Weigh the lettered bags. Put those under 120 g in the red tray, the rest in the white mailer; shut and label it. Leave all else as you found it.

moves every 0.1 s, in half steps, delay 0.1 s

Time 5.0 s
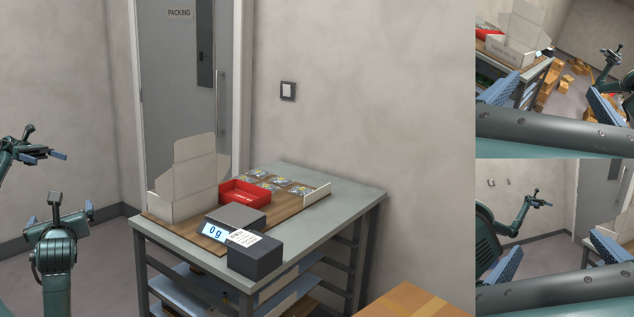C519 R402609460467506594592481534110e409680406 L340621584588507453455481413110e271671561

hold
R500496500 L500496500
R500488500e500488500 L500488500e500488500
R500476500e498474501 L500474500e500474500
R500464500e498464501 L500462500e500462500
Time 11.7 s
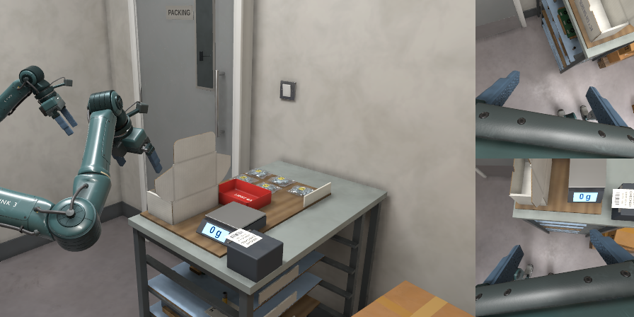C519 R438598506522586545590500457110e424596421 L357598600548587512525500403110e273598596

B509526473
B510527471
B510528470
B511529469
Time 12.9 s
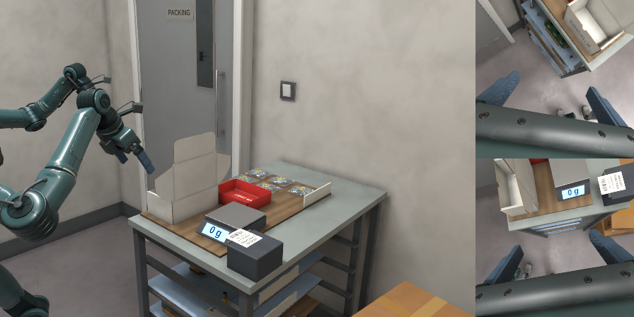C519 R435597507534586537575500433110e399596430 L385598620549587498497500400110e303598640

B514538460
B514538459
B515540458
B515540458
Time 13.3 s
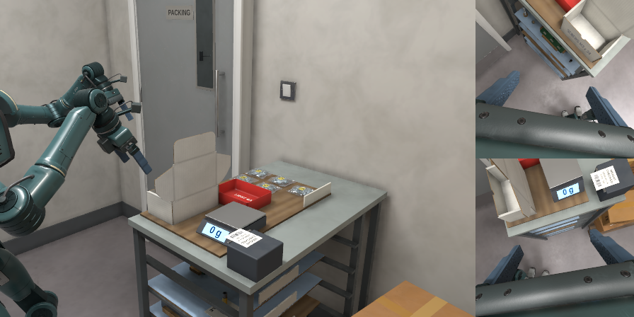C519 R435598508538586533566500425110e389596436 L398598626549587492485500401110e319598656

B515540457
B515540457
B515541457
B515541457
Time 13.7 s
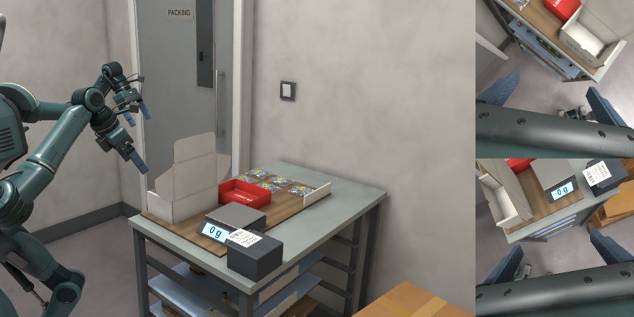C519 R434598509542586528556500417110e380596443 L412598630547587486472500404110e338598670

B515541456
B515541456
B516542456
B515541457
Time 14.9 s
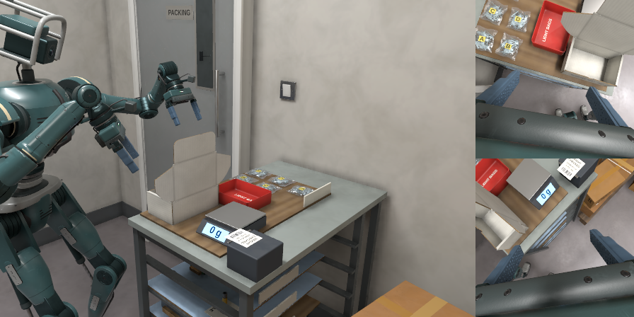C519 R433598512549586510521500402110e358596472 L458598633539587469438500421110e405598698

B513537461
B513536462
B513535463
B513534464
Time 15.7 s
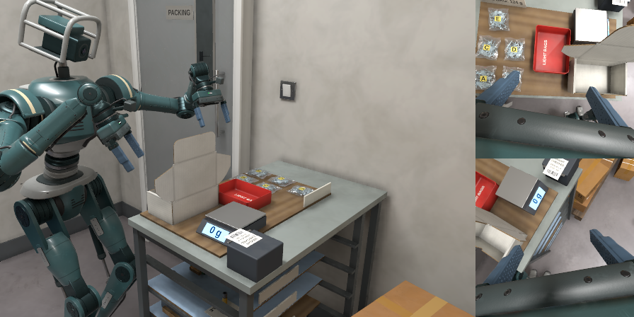C519 R432598514550586499498500400110e350596491 L484598626531587461422500437110e446598701

B510529470
B510527471
B509526473
B509524474
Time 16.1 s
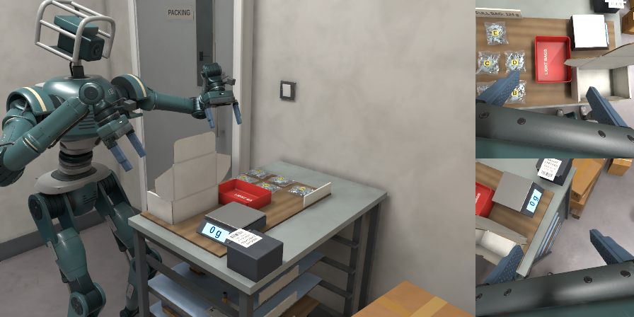C519 R432598515550586494489500401110e348596500 L494598622527587459417500444110e463598700

B508523476
B507522477
B507520479
B507518481
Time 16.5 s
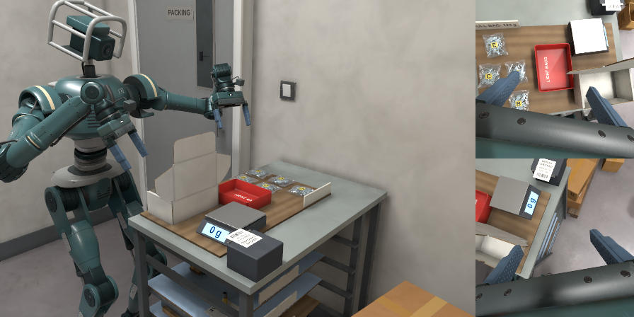C519 R433598515549586491482500402110e348596506 L502598618524587457413500451110e477598698

B506517483
B505515484
B504514485
B504512487
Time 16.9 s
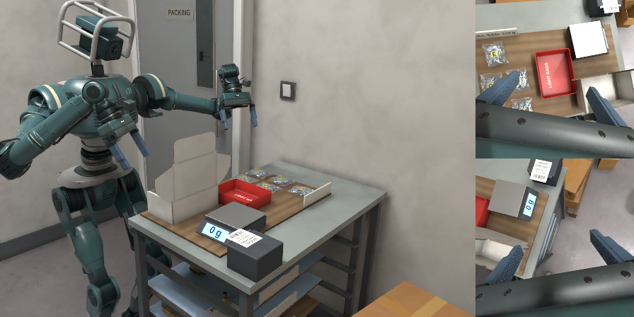C519 R433598516549586488477500403110e347596511 L508598614522587456410500455110e487598696

B503510489
B503508492
B502507493
B502505495
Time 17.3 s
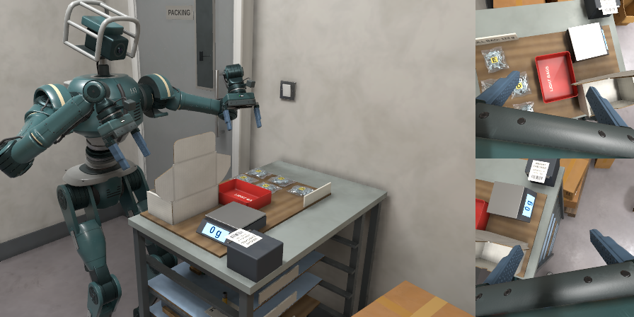C519 R433598516548586487474500404110e347596515 L511598612520587455409500458110e493598694

B501503497
hold
hold
hold
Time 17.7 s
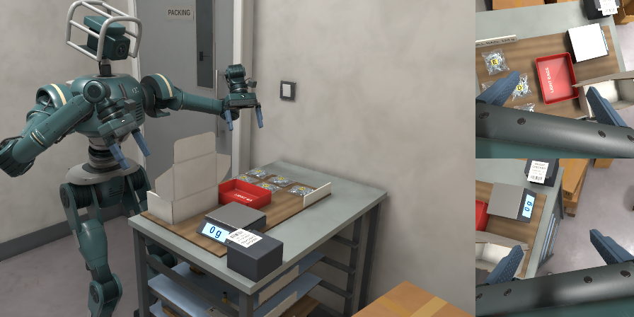C519 R433598516548586486473500404110e347596516 L512598611520587455409500459110e495598694

hold
L513528506501490502500
L526556513499480503500
L538574517500472504500
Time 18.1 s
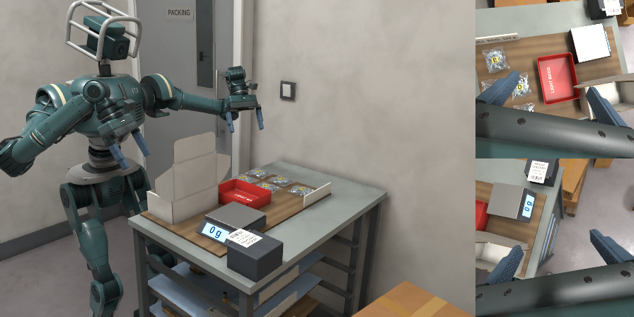C519 R433598516548586486473500404110e347596516 L514602612521587456411499455110e494599695

L543578519500468504500
L544578520500464504500
L543576521499464503500
L540574525501464502500
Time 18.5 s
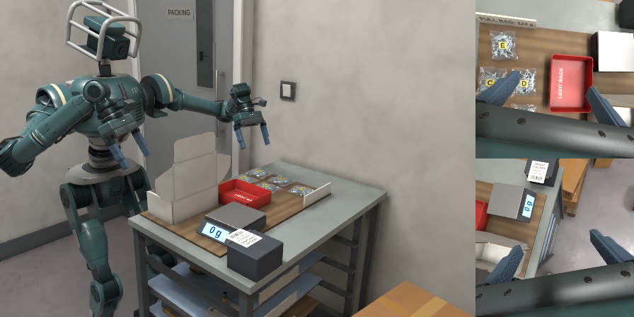C519 R433598516548586486473500404110e347596516 L523618616529588462424496435110e491602702

L537574527503464501500
L533576529503464501500
L531578533503464501500
L529582534503464498500
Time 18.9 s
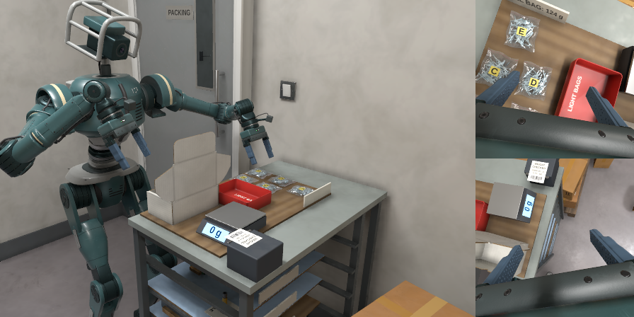C519 R433598516548586486473500404110e347596516 L530634622537589472444497417110e488606706

L525586534503466498500
L518574527503474498500
L512558516502482499500
L506534506
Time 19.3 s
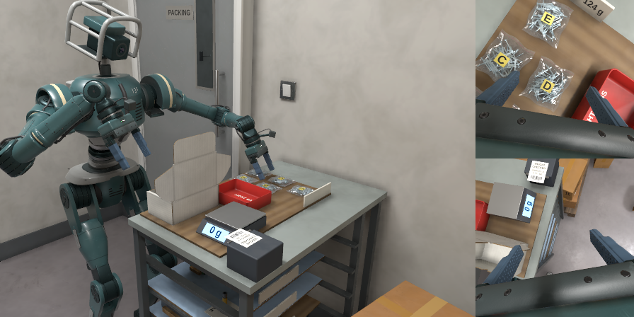C519 R433598516548586486473500404110e347596516 L535651629543589483464500407110e485610708

hold
hold
hold
hold
L500526504
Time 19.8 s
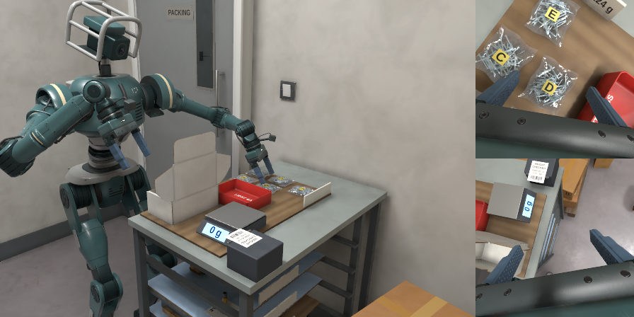C519 R433598516548586486473500404110e347596516 L535654629543589484466500406110e484611707

L501552506
L500558507
L500544504
L499524503
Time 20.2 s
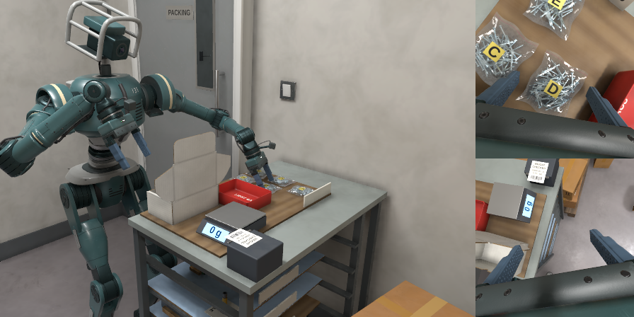C519 R433598516548586486473500404110e347596516 L536663630543589484466500406110e483613708

L500508500
hold
L500500500500498500460
L500500500500500500460
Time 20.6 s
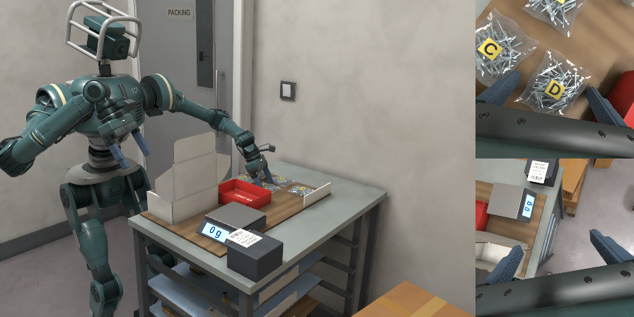C519 R433598516548586486473500404110e347596516 L536665631544589484466500406109e482614708

L499500498500500500460
L500500500500500500460
L500500500500500500460
L500500500500500500490
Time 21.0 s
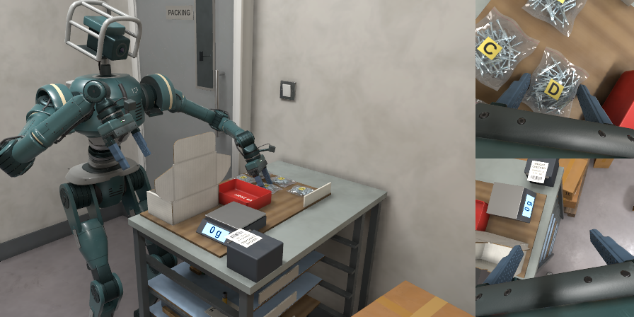C519 R433598516548586486473500404110e347596516 L536665630544589484466500406073e482614708

L500500500500500500490
L500500500500500500490
L500500500500500500490
L500500500500500500490
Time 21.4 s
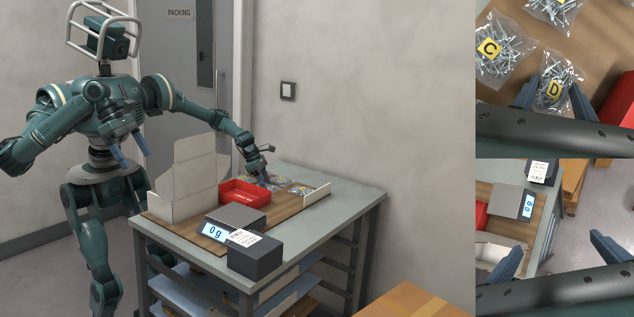C519 R433598516548586486473500404110e347596516 L536665630544589484466500406050e482614708

L500500500500500500490
L500500500500500500490
L500500500500500500490
L500500500500500500490
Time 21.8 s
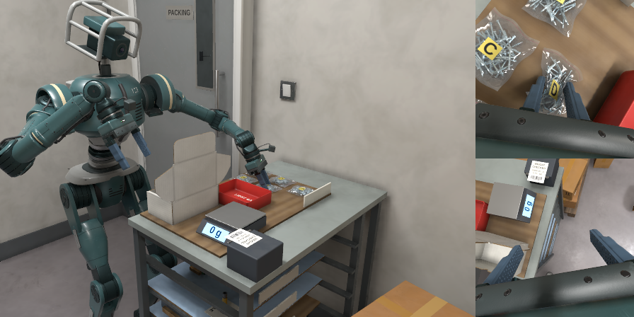C519 R433598516548586486473500404110e347596516 L536665630544589484466500406031e482614708

L500500500500500500490
L500502500500500500490
L500502500500500500490
L500502500500500500493
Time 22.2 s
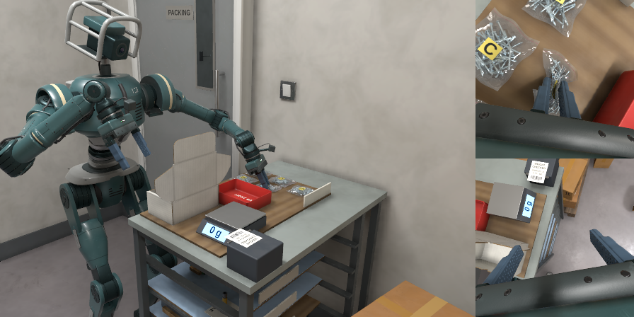C519 R433598516548586486473500404110e347596516 L536665630544588484466500406014e482614708

L500502500500500500493
hold
hold
hold
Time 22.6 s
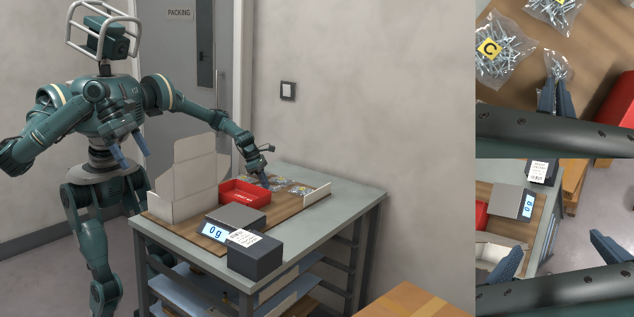C519 R433598516548586486473500404110e347596516 L536665630544588484466500406007e482614708

hold
hold
hold
hold
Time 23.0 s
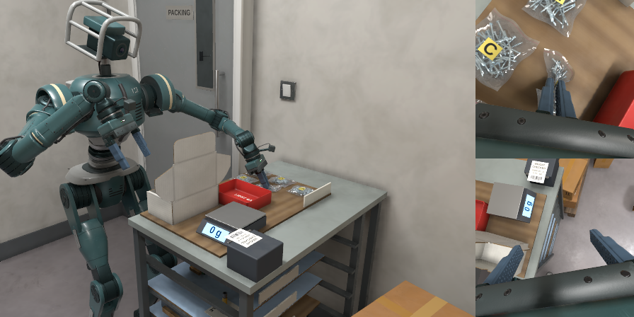C519 R433598516548586486473500404110e347596516 L536665630544588484466500406006e482614708

L500502500500500500490
hold
hold
hold
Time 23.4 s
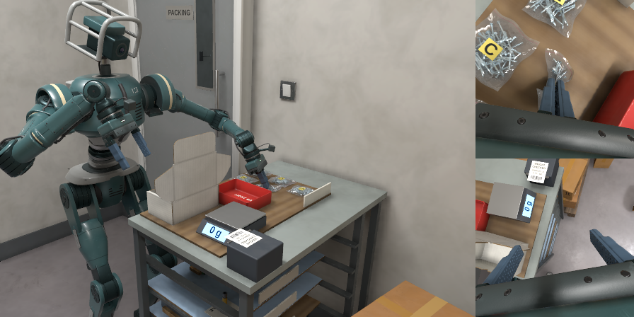C519 R433598516548586486473500404110e347596516 L536665630544588484466500406003e482614708

L499498498
L501476486500504500500
L503450470499510498500
L507430452494522494500
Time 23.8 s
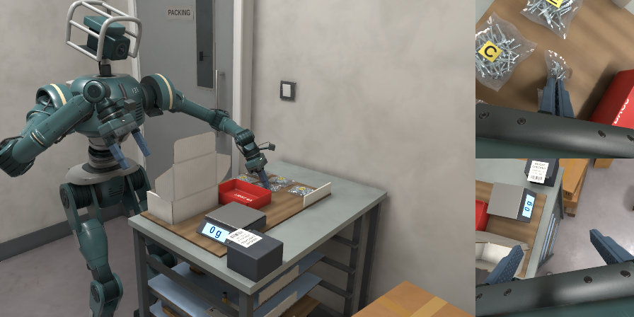C519 R433598516548587486473500404110e347596516 L536662628544588483464500407003e483614708

L508428442494532490500
L507434436494536490500
L504442435494536490500
L500450433495538491500
